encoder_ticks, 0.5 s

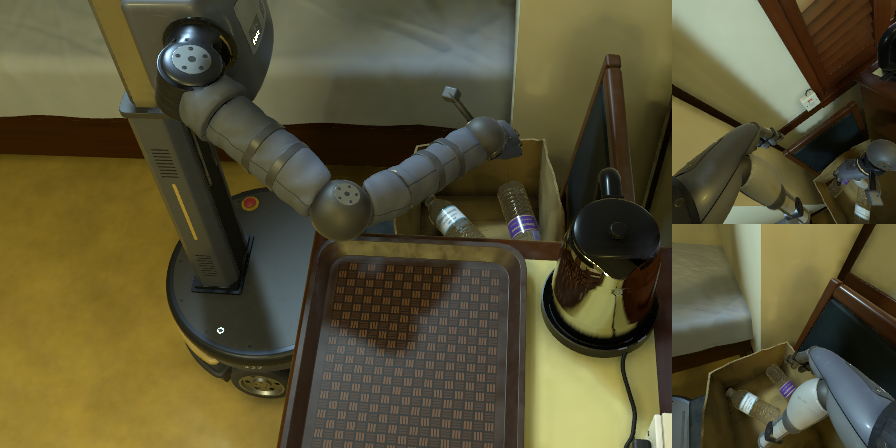R joints 72 37 -91 85 99 -46 2, 531 -67 813, -37 19 -91, 69 71 -13, 96, tips 15 -12 123, 21 106 124, 4 106 125, -13 107 122, -28 104 102. L joints 121 11 -84 82 -97 93 -110, 547 -28 1220, 0 0 -100, -100 0 0, 96, tips 15 12 123, 21 -106 124, 4 -106 125, -13 -107 122, -28 -104 102. Torso joints 658. Camera 560 -1222 2189, -17 57 -81, 98 13 -11
2867,2468,1010,3019,3178,1520,2073,96,15,-12,123,21,106,124,4,106,125,-13,107,122,-28,104,102,3419,2177,1089,2976,945,3111,793,96,15,12,123,21,-106,124,4,-106,125,-13,-107,122,-28,-104,102,658

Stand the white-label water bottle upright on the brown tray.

2871,2438,978,3005,3167,1537,2069,96,15,-12,123,21,106,124,4,106,125,-13,107,122,-28,104,102,3419,2178,1089,2976,945,3111,792,96,15,12,123,21,-106,124,4,-106,125,-13,-107,122,-28,-104,102,658
